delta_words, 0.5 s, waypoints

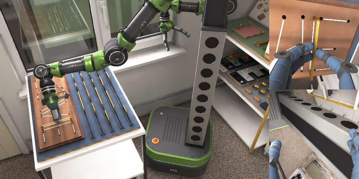R 221 844 1371, 56 71 -42, 79 -62 1, 126, tips 0 -75 146, 12 74 147, -12 74 147. L -415 906 817, 6 98 -20, 36 -21 -91, 1, tips 0 10 144, 12 -8 146, -12 -8 146. Base. Camera 1754, -3 67 75, 100 5 0

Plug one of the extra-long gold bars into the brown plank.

R right 0 tipaway 0 L left 2 up 11 away 2 open 7t500503500i500495500m500496500 B500500500
